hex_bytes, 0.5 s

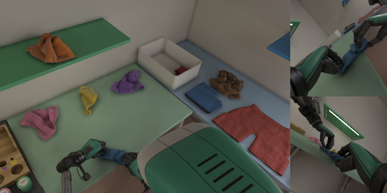R -14 1006 503, -60 52 61, -35 -86 38, 9, tips 16 40 121, 21 63 124, 4 65 124, -13 62 122, -28 64 109. L -122 994 548, 34 86 38, -56 51 -66, 0, tips 15 -39 124, 21 -53 125, 4 -53 125, -13 -49 122, -28 -50 109. Base. Camera 1015, 6 72 69, 100 -9 0

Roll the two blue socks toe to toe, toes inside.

8048277FC8397FF7FFFFF7FE81B7FA8067E48087FF7F380C7FF7F08027FF7E4800800800800800800800FFF800800800800800800800800800800800800800800800800800800
